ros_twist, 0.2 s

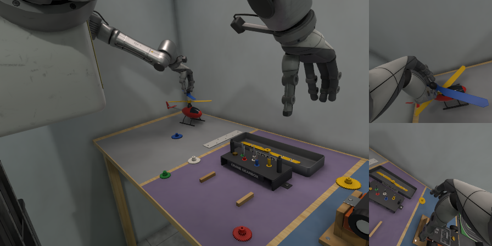R 482 -213 273, 0 0 -100, 100 0 0, 104, tips 9 -10 133, 25 112 135, 7 113 135, -11 113 131. L 675 508 175, -1 -1 -100, -91 -41 1, 23, tips 15 -30 133, 26 -70 135, 7 -69 135, -11 -45 62. Base. Camera 37 -474 424, 49 80 -34, 83 -55 -12

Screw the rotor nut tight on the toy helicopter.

right_twist: {linear: {x: 0.000, y: 0.000, z: 0.000}, angular: {x: 0.00, y: 0.00, z: 0.00}}
right_gripper: {position: 0.104}
right_thumb: {thumb_x: 0.000, thumb_y: 0.000, thumb_z: 0.000}
right_index: {index_x: 0.000, index_y: 0.000, index_z: 0.000}
right_middle: {middle_x: 0.000, middle_y: 0.000, middle_z: 0.000}
right_ring: {ring_x: 0.000, ring_y: 0.000, ring_z: 0.000}
left_twist: {linear: {x: 0.005, y: 0.002, z: 0.001}, angular: {x: 0.01, y: -0.01, z: 1.75}}
left_gripper: {position: 0.024}
left_thumb: {thumb_x: 0.000, thumb_y: 0.000, thumb_z: 0.000}
left_index: {index_x: 0.000, index_y: -0.005, index_z: 0.000}
left_middle: {middle_x: 0.000, middle_y: 0.000, middle_z: 0.000}
left_ring: {ring_x: 0.000, ring_y: 0.004, ring_z: 0.017}
cmd_vel: {linear: {x: 0.000, y: 0.000}, angular: {z: 0.00}}
